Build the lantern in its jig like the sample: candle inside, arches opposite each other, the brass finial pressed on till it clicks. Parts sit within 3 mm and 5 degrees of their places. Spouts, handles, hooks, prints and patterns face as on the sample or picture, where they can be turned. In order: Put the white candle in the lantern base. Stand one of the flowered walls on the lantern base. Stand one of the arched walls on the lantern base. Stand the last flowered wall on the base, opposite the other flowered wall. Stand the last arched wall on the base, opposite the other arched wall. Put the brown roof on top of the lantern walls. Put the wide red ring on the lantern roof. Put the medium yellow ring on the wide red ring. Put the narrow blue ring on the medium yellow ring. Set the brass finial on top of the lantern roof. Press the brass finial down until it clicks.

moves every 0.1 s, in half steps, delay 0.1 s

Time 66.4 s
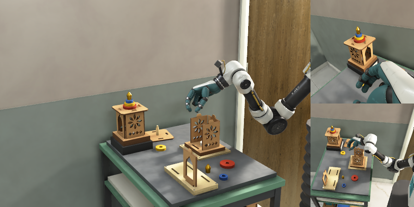C518 R538634637461574445420502561021t515529625i524565625m506564625r490540566l478539560e628659667

R482492423500458500500
R480494422500458500500
R482496420499460502500
R484496419499460502500
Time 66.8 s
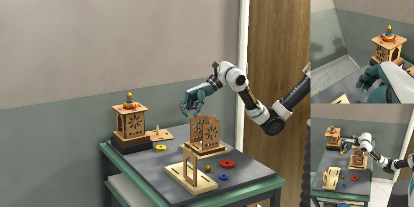C518 R534633622477574437407502536021t515529625i524565625m506564625r490540566l478539560e622657659

R485500418499460502500
R485500418501460503500
R485502418502458501500
R487502416500458500500
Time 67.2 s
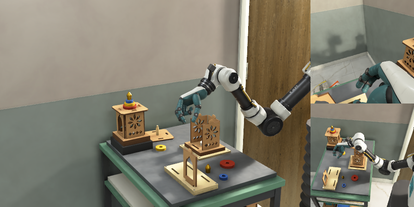C518 R531634606495574433400502510021t515529625i524565625m506564625r490540566l478539560e617654650

R489506413500458500500
R492508412499460502500
R493512406499460502500
R496516406499460502500
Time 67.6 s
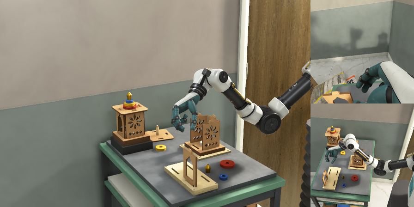C518 R529636590513574434402502482021t515529625i524565625m506564625r490540566l478539560e612647640

R500528406499462502500
R506540412501464503500
R508550438502474501500
R507552468500484500500
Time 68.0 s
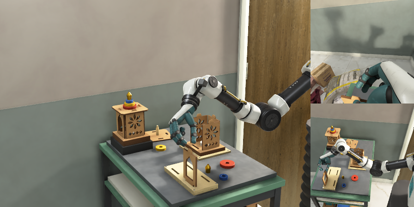C518 R529643572529574440410501457021t515529625i524565625m506564625r490540566l478539560e609640630

R506540492
R504524501
R503506499
R503500499
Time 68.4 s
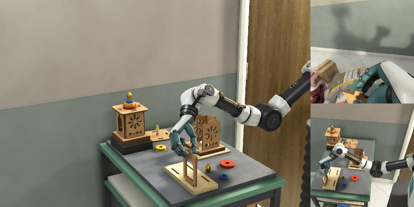C518 R529650570532574441412501453021t515529625i524565625m506564625r490540566l478539560e609641628

hold
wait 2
R502494501501500503500
R502494504501502503500
R503494502501502503500
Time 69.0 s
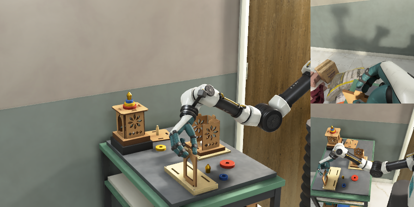C518 R529650570532574441412501453021t515529625i524565625m506564625r490540566l478539560e609641628

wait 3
R503496499
hold
Rt500506500i499496500m500495500
hold
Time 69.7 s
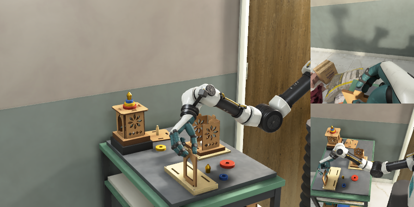C518 R529650571530575441411500454021t515529625i524565625m506564625r490540566l478539560e610642628

Rt500505500i500496500m500495500
Rt500505500i500496500m500495500
Rt500505500i500496500m500495500
Rt500505500i500496500m500495500
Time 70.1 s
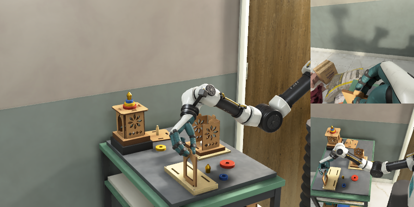C518 R529650571530575441411500454009t515535625i524560625m506558625r490540566l478539560e610642629

Ri500496500m500499500
Rt500500499i500496500
Rt500500499m500500499
Rt501511497i499498499m499495498r500500499
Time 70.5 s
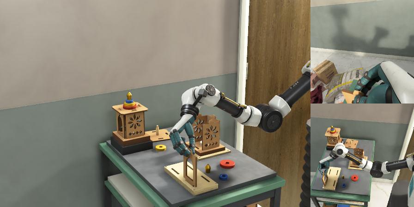C518 R529650571530575441411500454004t515537625i524556626m507556626r490540566l478539560e610642629

Rt502519494i499495498m499492497r500500497l501501498
Rt502524491i498492496m499489495
R503494499t502521492i498491496r500500497l501501497
R503486499r500500497
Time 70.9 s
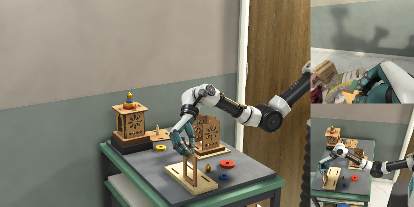C518 R529650571530575441411500454001t515540624i524556625m506556626r490540564l479539558e610642629

R503474499r500500497l500500498
R503460499r500500497l500500498
R503448499
R501440498r500501497l500501498
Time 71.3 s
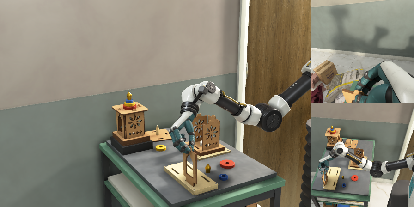C518 R529646571531575441411500454001t515540624i523556625m506555626r490540560l479540555e609640628

R504444498
R504458498l500501498
R504472498m499488494r499501498l500501498
hold
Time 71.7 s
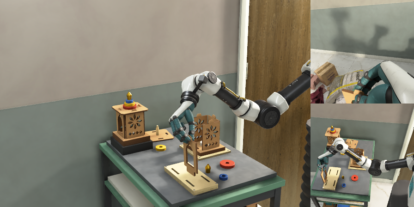C518 R529637571530575441411500454001t515540624i523556625m506555626r491541558l479541553e607637627

R503492499
Rr500502499
hold
Rr500498501l501499501
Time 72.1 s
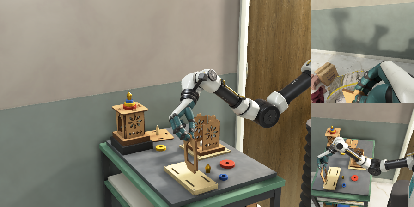C518 R529635571530575441411500454001t515540624i523556625m505555625r490543556l478542551e606636627

Rr500498501
Rr500498501
Rr500498501l501499501
hold
Rr500498501l501499501
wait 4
R504496512
R504498527
R505500554
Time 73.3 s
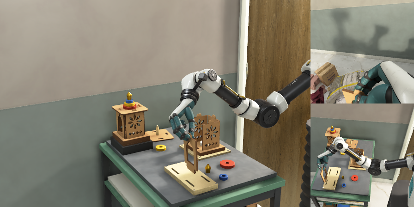C518 R529635571530575441411500454001t515540624i523556625m505555625r490538558l479539553e606636628

R506502574
R506502595499498502500
R507502608
R508502617498498503500
